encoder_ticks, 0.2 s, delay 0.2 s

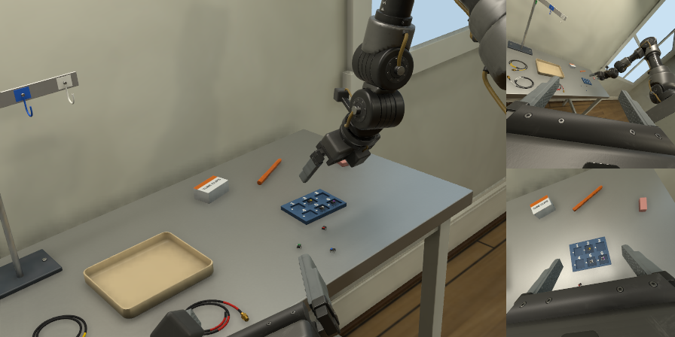R joints -30 128 -40 126 -3 -41 -14, 342 -657 107, 40 -48 -78, -77 -64 0, 110. L joints 45 37 -32 132 -46 1 -76, 432 31 323, 13 -99 -7, -90 -15 40, 110. Torso joints 763. Camera 370 484 684, 10 -89 -45, -99 -7 -7
1709,3500,1593,3477,2013,1583,1887,110,2558,2465,1688,3552,1520,2062,1182,110,763

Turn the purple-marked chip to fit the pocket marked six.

1714,3510,1591,3478,2006,1601,1896,110,2558,2466,1688,3552,1520,2062,1182,110,763
